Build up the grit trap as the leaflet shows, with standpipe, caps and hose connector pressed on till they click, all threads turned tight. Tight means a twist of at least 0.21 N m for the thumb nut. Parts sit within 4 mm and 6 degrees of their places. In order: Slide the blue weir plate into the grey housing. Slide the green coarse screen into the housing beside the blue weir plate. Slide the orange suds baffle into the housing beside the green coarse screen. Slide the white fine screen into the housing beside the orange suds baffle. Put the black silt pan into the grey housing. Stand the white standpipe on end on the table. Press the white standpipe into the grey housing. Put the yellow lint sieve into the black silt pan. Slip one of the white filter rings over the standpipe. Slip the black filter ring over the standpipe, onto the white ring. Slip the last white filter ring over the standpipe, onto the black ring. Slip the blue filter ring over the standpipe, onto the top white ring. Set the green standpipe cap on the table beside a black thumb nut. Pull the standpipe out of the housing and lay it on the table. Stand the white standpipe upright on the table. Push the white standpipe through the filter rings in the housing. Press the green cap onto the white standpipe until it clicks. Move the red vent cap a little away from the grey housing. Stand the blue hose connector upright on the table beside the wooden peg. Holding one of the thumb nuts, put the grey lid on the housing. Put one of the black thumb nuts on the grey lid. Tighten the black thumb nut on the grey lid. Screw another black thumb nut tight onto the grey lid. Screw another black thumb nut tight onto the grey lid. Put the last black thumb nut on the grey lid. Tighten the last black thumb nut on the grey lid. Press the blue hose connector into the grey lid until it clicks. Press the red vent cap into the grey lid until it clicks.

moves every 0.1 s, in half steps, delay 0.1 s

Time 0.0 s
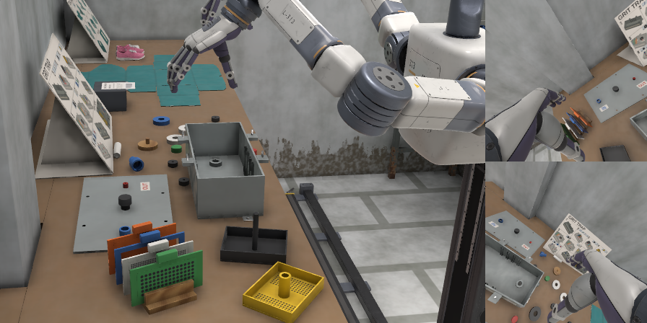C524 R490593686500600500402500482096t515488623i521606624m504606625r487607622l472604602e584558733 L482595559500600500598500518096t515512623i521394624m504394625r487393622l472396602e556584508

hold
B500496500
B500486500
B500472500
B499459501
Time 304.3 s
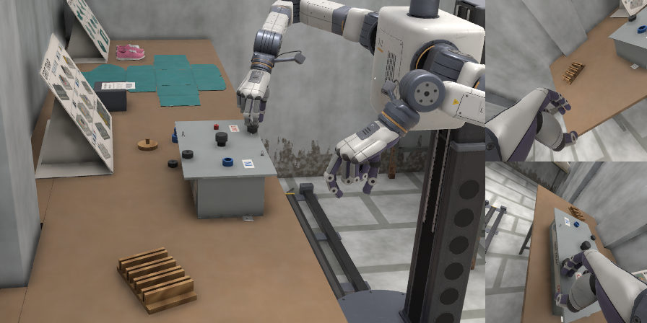C524 R512656673499600500464499407038t515518624i523570625m503572625r490540566l479539560e539594776 L555635528500600500598500518042t515482624i524424626m507425626r490460566l478460559e659607529

R535506462i501504500
R509508458m502511503
R481508463i500503500m503513503
R462504480m502512502
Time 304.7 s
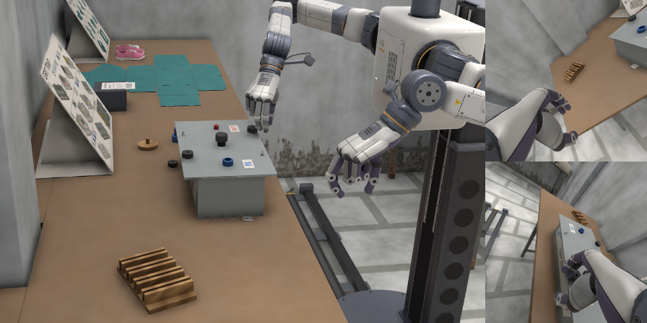C524 R517656666500600500465500406040t515519624i524575625m507573625r490540566l479539560e533594770 L555635527500600500598500518042t515482624i524424626m507425626r490460566l478460559e659607529

R456500498
R456500514
R459500517m499499500
R464500523i499498500m499497500
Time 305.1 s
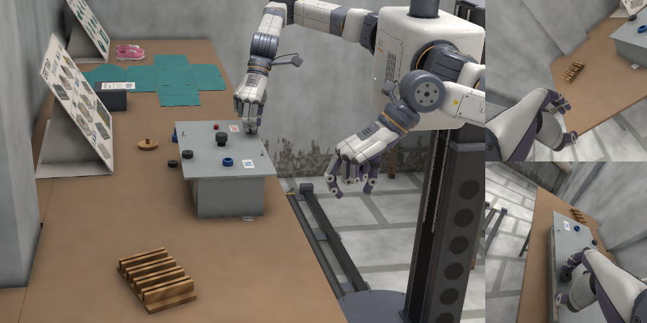C524 R509656666500600500466500406047t515519624i525579626m508582626r490540566l479539560e532594769 L555635527500600500598500518042t515482624i524424626m507425626r490460566l478460559e659607529

R476500534i498494500m499495500
R497500539i498492499m499495499
R519500537i498490499
R535500520i499491499
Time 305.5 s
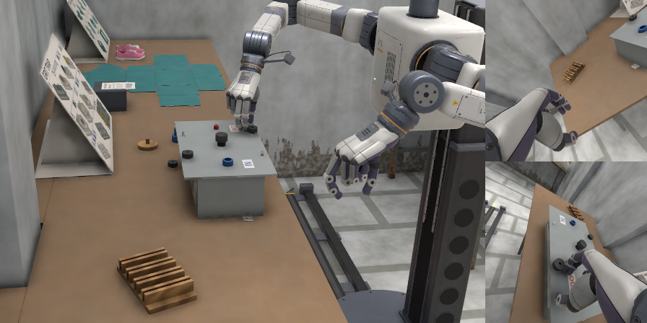C524 R505656673500600500465500406044t515519624i523578625m507576625r490540566l479539560e536595773 L554635527500600500598500518042t515482624i524424626m507425626r490460566l478460559e659607529

R544500499i500494500
R545502485i501498500
R540502482i501501500
R539504475i501503500
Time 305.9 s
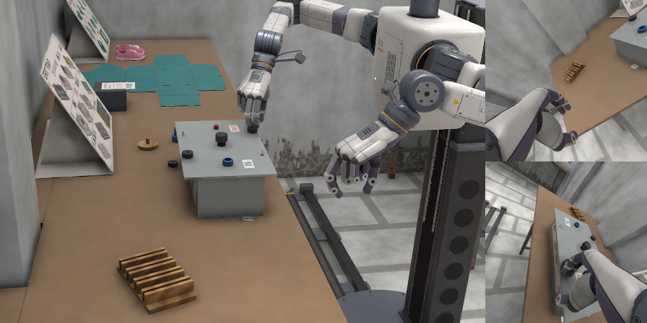C524 R513656673499600500464499407037t515519624i523570625m505571624r490540566l479539560e539596776 L555635527500600500598500518042t515482624i524424626m507425626r490460566l478460559e659607529

R528504462i501504501m502508503
R506506458i501504501m502510504
R481506463m501511503
R465504480i500501500m501510502
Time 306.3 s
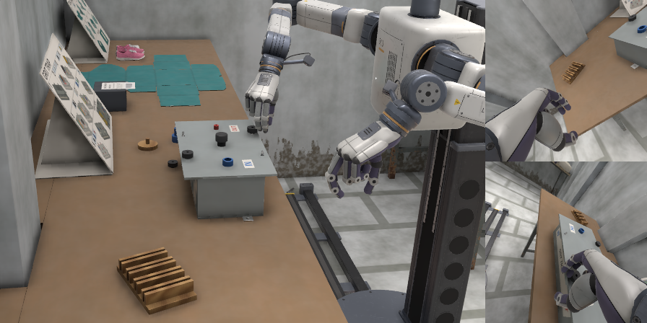C524 R517656665500600500465500406041t515519624i524575626m507574626r490540566l479539560e533596770 L555635527500600500598500518042t515482624i524424626m507425626r490460566l478460559e659607529

R459500501m500507501
R465500512
Rm498498500
R494500502m498496499
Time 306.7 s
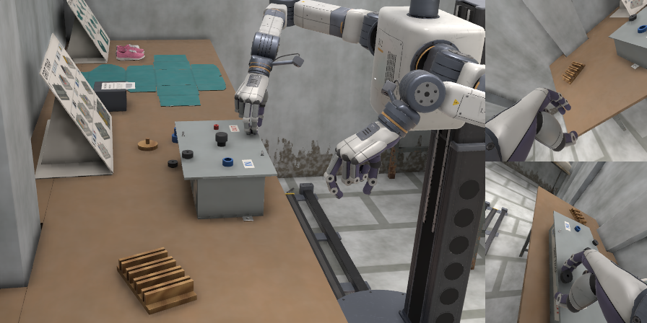C524 R511656666500600500466500406046t515519624i525577626m508582627r490540566l479539560e532596769 L555635527500600500598500518042t515482624i524424626m507425626r490460566l478460559e659607529

Rm499495499
Ri499497499m499495499
Rm500494499
Ri498496499m500494499
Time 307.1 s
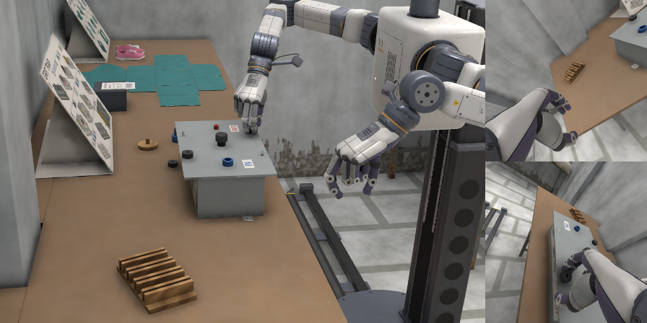C524 R510656666500600500466500406045t515519624i525577625m506580626r490540566l479539560e532596769 L555635527500600500598500518042t515482624i524424626m507425626r490460566l478460559e659607529

Rm500493499
Rm500493498
Ri499495500m500493498
Ri499495500m500493498
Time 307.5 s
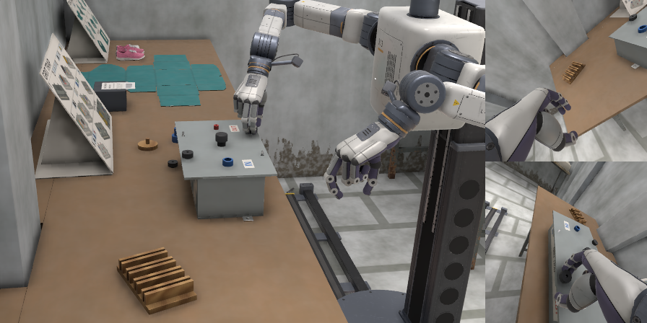C524 R510657665500600500466500406044t515519624i524577625m506578626r490540566l479539560e532596769 L555635527500600500598500518042t515482624i524424626m507425626r490460566l478460559e659607529

Rm500493498
R491500508m500492498
R475500514500502500500i499495500
R470500526i499494499
